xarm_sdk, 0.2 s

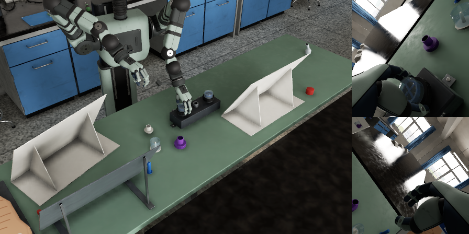R 555 -113 308, 31 12 -94, 88 35 33, 29, tips 12 18 104, 20 60 105, 5 60 105, -8 34 56. L 516 99 73, 1 -2 -100, -99 -13 0, 51, tips 13 -8 105, 20 -71 106, 5 -71 105, -8 -34 51. Base. Camera 1681 -562 1097, -69 37 -62, 47 88 0
right.set_servo_cartesian([555.0, -113.0, 307.7, 160.6, -0.1, 111.7])
right.set_gripper_position(308)
right.move_thumb(12.4, 18.2, 104.3)
right.move_index(20.1, 59.8, 105.4)
right.move_middle(5.2, 60.1, 105.5)
right.move_ring(-8.4, 33.6, 55.6)
left.set_servo_cartesian([515.6, 98.8, 72.8, -179.8, -1.1, -82.6])
left.set_gripper_position(535)
left.move_thumb(12.7, -7.7, 104.6)
left.move_index(20.1, -70.9, 105.5)
left.move_middle(4.6, -71.2, 105.4)
left.move_ring(-8.2, -34.0, 51.3)
base.move(0.0, 0.0, 0.0)

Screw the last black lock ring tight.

right.set_servo_cartesian([555.1, -113.0, 307.6, 160.6, -0.1, 111.7])
right.set_gripper_position(306)
right.move_thumb(12.2, 18.0, 104.6)
right.move_middle(5.2, 59.7, 105.5)
right.move_ring(-8.4, 33.6, 56.3)
left.set_servo_cartesian([515.9, 99.1, 74.1, -179.3, -0.8, -107.1])
left.set_gripper_position(381)
left.move_thumb(14.1, -31.9, 100.5)
left.move_index(18.9, -58.8, 104.3)
left.move_middle(4.9, -58.3, 103.2)
left.move_ring(-8.2, -34.0, 50.0)
